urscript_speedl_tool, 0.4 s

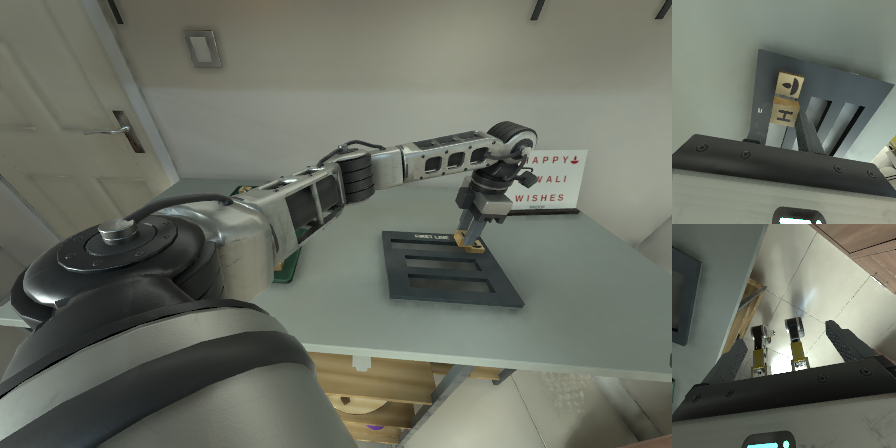R 344 211 36, 0 100 0, 61 0 -79, 110. L 301 333 399, 0 100 0, -8 0 -100, 33. Base. Head 52 37. Camera 395, 0 61 80, 100 0 0

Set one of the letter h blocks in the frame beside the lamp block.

speedl(in_tool([0.000, 0.000, 0.000, 0.00, 0.00, 0.00]), a=5) # right
rq_move(0) # right
speedl(in_tool([-0.002, 0.000, 0.036, 0.00, -0.02, 0.00]), a=5) # left
rq_move(209) # left
set_base([0.000, 0.000, 0.000])
set_head([0.00, 0.00])
